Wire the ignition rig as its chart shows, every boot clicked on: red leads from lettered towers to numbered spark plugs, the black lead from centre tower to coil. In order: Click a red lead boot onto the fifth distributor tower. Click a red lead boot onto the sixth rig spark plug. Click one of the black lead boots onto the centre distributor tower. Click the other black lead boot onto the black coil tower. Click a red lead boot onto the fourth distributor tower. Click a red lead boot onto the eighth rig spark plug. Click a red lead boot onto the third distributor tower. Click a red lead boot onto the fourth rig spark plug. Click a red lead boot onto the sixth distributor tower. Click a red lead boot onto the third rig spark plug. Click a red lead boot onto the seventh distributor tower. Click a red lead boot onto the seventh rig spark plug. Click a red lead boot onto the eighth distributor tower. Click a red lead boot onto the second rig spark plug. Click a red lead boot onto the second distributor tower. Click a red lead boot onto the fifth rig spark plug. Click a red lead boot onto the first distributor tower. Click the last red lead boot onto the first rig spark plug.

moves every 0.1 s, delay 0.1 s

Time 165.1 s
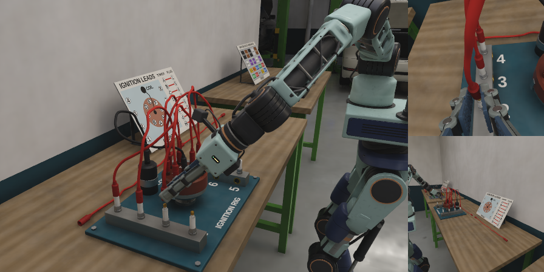C521 R482595407431571514520500598015e591503447

R499504500
R499508500
R500511500
R500511500
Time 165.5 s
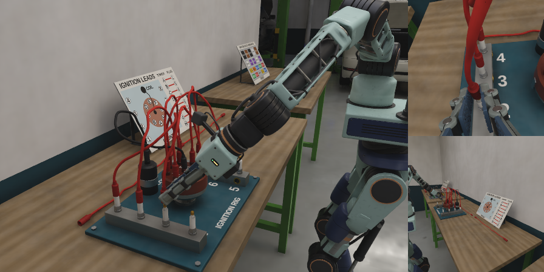C521 R482597407431571514520500598015e590505446

R500510500
R500510500
R500513500
R500513500
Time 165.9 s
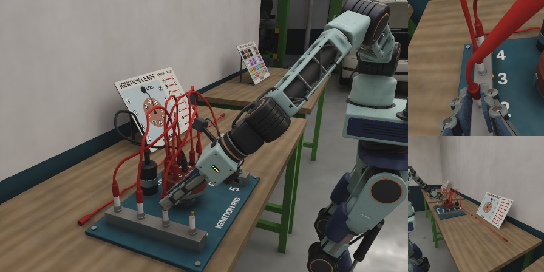C521 R482600407430570514520500598015e590507445

R499513500
R499514500
hold
hold
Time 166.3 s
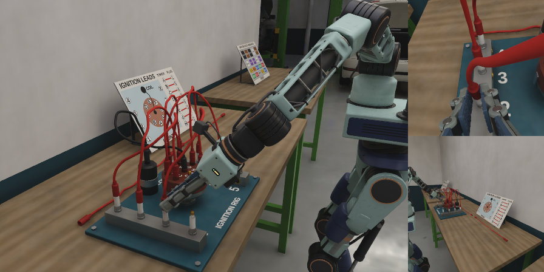C521 R482601407430570514520500598015e590508445

R499507500
R500504500
R500501500
R500499500
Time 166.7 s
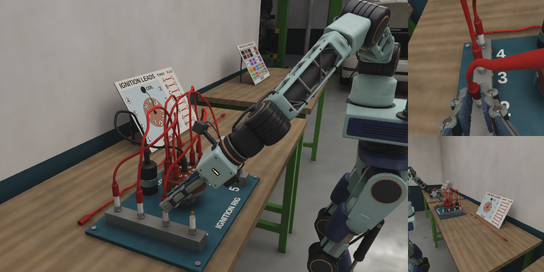C521 R482601407430570514520500598015e590508445

hold
hold
hold
R500499500500500500514
R500499500500500500509
